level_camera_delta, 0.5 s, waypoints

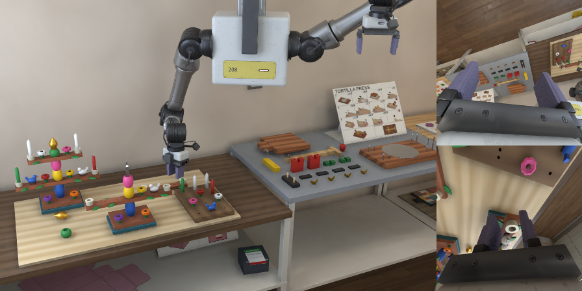R -170 854 1755, -4 100 -4, 78 0 -63, 34. L 500 318 1548, 0 100 0, -99 0 11, 94. Base. Camera 1037, 0 39 92, 100 0 0

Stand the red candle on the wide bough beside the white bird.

R600530570503428498500 L500500500 B500500500
